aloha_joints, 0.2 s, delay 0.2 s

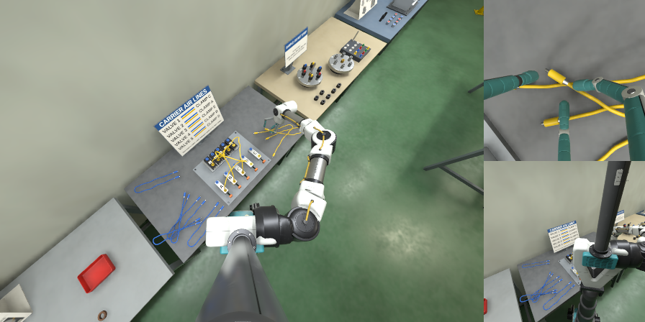R joints 83 32 -112 61 109 -53 137, 719 -251 39, 11 24 -96, -40 -88 -26, 45, tips 0 -47 200, 17 10 200, -17 9 200. Torso joints 505. Base. Head -2 69. Camera 34 -11 1144, 36 -1 -93, -4 -100 0
[1.454, 0.566, -1.954, 1.073, 1.895, -0.925, 2.393, 0.25, 0.000, -0.047, 0.200, 0.017, 0.010, 0.200, -0.017, 0.009, 0.200, 0.505, 0.000, 0.000, 0.000, -0.037, 1.200]

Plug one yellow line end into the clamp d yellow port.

[1.437, 0.568, -1.932, 1.039, 1.912, -0.946, 2.312, 0.25, 0.000, -0.046, 0.199, 0.017, 0.010, 0.200, -0.017, 0.010, 0.200, 0.505, 0.000, 0.000, 0.000, -0.037, 1.200]
